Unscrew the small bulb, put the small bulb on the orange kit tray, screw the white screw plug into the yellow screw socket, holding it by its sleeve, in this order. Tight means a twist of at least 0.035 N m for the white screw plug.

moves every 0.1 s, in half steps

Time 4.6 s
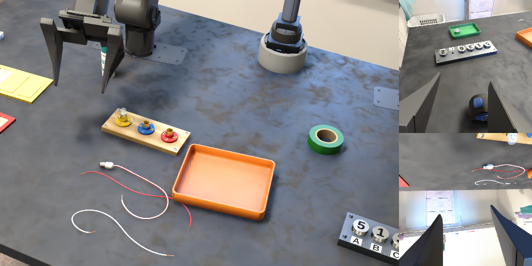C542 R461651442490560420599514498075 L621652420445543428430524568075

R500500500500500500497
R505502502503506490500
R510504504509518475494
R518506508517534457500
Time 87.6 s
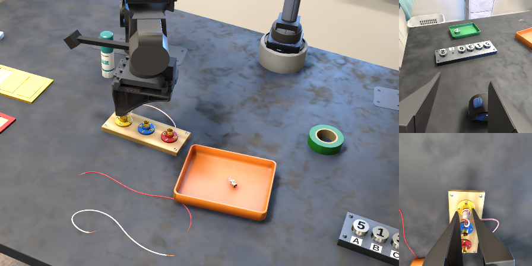C542 R478670452499600500501500600022 L621652420445543428430524568075

R504500499499440498497
R502500499500470500500
R502500499500490500497
hold
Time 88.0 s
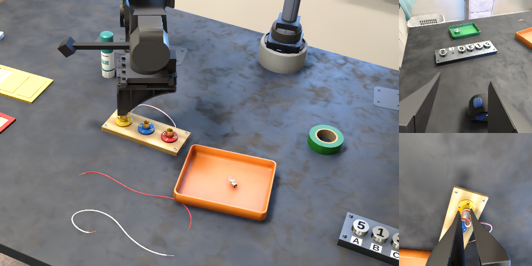C542 R478670452499600501482499598016 L621652420445543428430524568075

R503500501497500499497
hold
R501500502500500500497
hold
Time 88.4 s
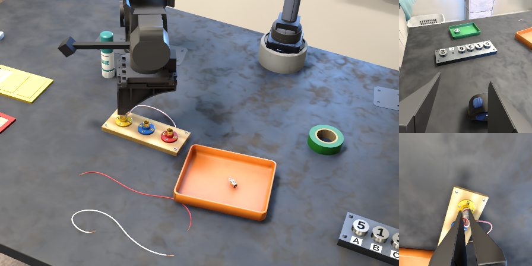C542 R478670452499600500482500598011 L621652420445543428430524568075

R503500501502498499497
hold
R502500499500500500500
hold
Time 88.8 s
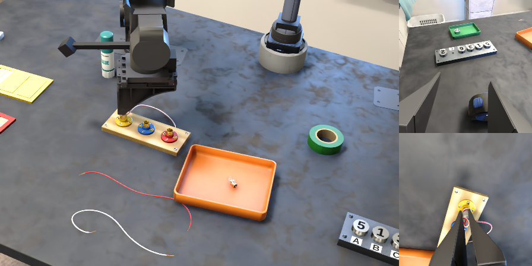C542 R478670452499600500482500598010 L621652420445543428430524568075

hold
R501500502502524499500
R499498503500552500500
R499498503500586500500
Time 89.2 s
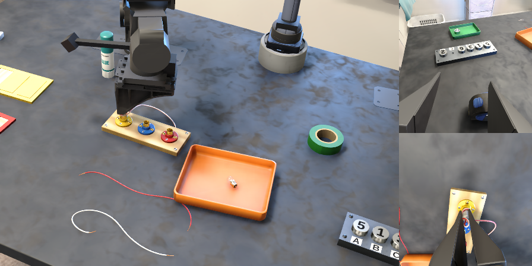C542 R478670452499600500504500600010 L621652420445543428430524568075

R501498504500610500500
R501498504500628500500
R503498503498628501500
R503500503497630499500
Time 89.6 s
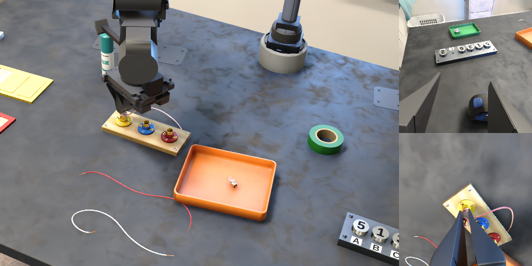C542 R477670454498600501578501562010 L621652420445543428430524568075

R505500502497628499500
R505500502500628500500
R504500500500630500500
R506500500500630500500
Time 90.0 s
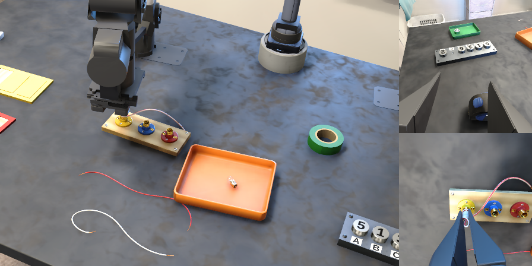C542 R478670454499600501598501480010 L621652420445543428430524568075

R504500500500628500500
R504500499498630501500
R504500499498628501500
R504502499499632503500
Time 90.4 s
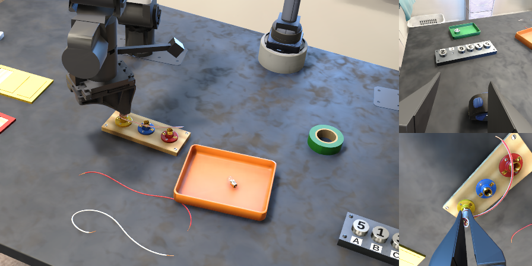C542 R479670454500600502547501412010 L621652420445543428430524568075

R503502497499630503500
R501502497499630503500
R499500496501626502500
R497500497500606500500
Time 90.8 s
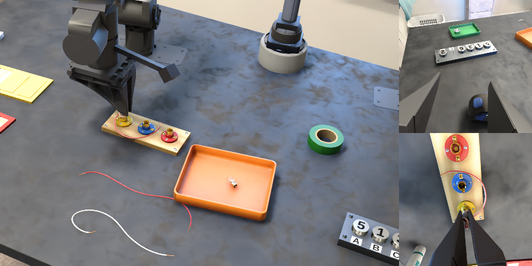C542 R481670453501600501464502407010 L621652420445543428430524568075

R496500500501580502500
R493500503501546504500
hold
hold
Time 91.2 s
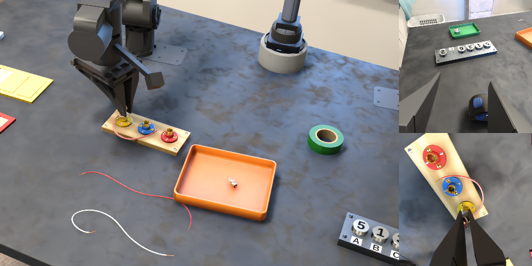C542 R481671453501600501442502419010 L621652420445543428430524568075

hold
hold
hold
R493500505501504504515
hold
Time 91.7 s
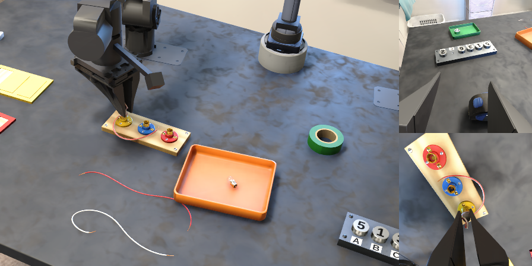C542 R480671453501600501442501419024 L621652420445543428430524568075

hold
hold
R495500504501498502500
R496500506501478502500
R496500506501450502500
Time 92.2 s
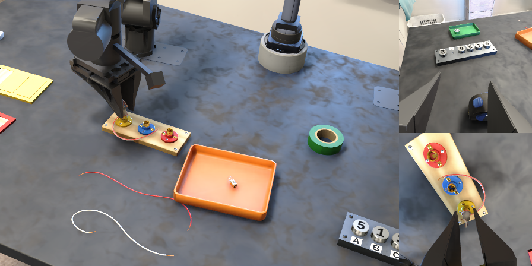C542 R480671453501600501446501416025 L621652420445543428430524568075

R495500504501418502500
R494500502501398502500
R494500502500386500500
R493500503500384500500
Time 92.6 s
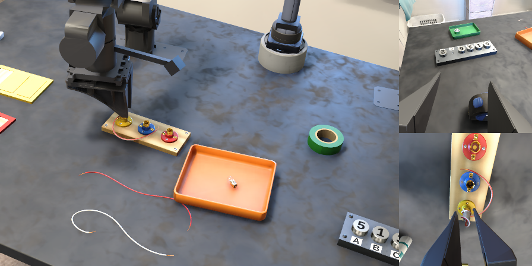C542 R480670454501600501508501400025 L621652420445543428430524568075

R490500502500384500500
R494500500500384500500
R495500498500382500500
R497500497500390500497
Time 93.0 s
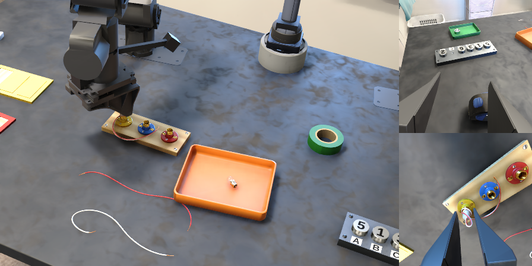C542 R479670455500600501577501436025 L621652420445543428430524568075

R496500495500410500500
R497500497500436500497
R497500499500466500500
R498500501501486502497
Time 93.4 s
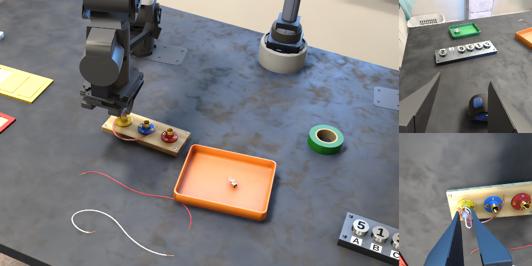C542 R478670454500600500598500478019 L621652420445543428430524568075

hold
R500500500501498502497
hold
R500500500502500499497
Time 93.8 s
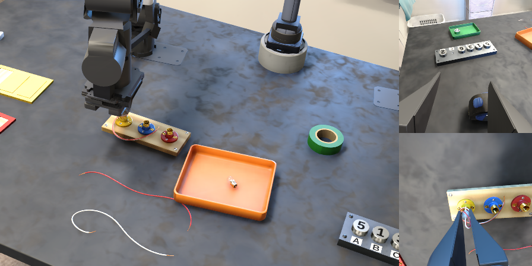C542 R478670454499600500598501479013 L621652420445543428430524568075

hold
R500500500500500500497
hold
hold
hold
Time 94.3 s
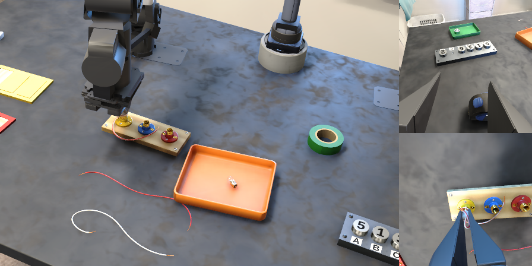C542 R478670454499600501598501479010 L621652420445543428430524568075

R500500500500520500500
R503500501500546500500
R503500501500578500500
R505500502501602502500
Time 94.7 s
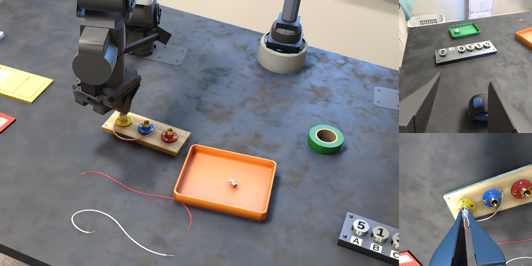C542 R478670454499600501584501446010 L621652420445543428430524568075

R505502502501614502500
R506502500498616501500
R506502500500618500500
R504502500500616500500
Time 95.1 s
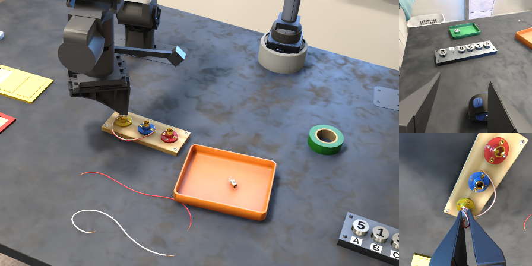C542 R479670454499600501521501402010 L621652420445543428430524568075

R504502500500594500500
R504502500500572500500
R502502499499542498500
hold
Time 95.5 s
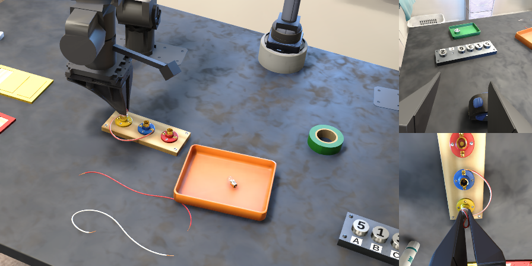C542 R479670454500600501481501402010 L621652420445543428430524568075

hold
R503500501502504499522
hold
R500500500
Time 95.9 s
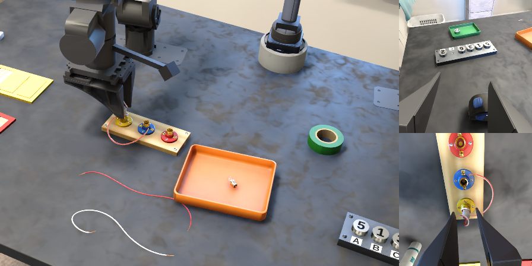C542 R480670454500600502480502402032 L621652420445543428430524568075

hold
R502498499
R502480499
R502460499498500501507
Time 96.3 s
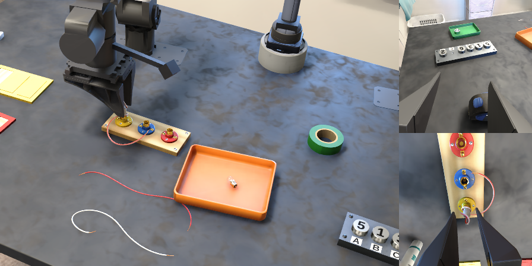C542 R480669454500600502480502402032 L621652420445543428430524568075

R500438496490498502500
R500428494482492503508
R500430494466480507500
R500440496451470511509
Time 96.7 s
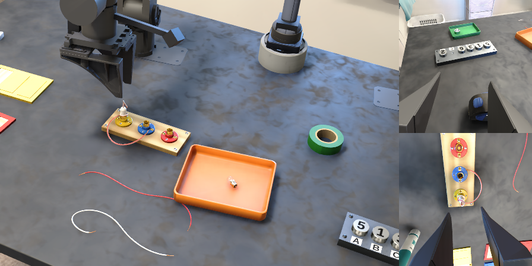C542 R479656453497599485489485402056 L621652420445543428430524568075

R502442495439464514500
R502448493439464514504
R500458496449470512500
R499470498465478510500
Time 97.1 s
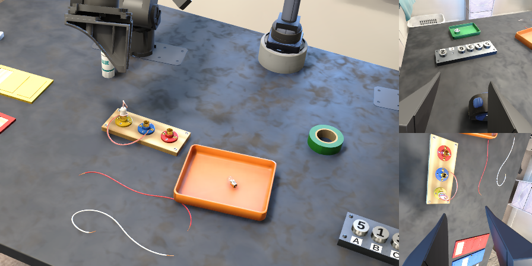C542 R479646452496586449512450414060 L621652420445543428430524568075

R502484499481486506500
hold
hold
hold
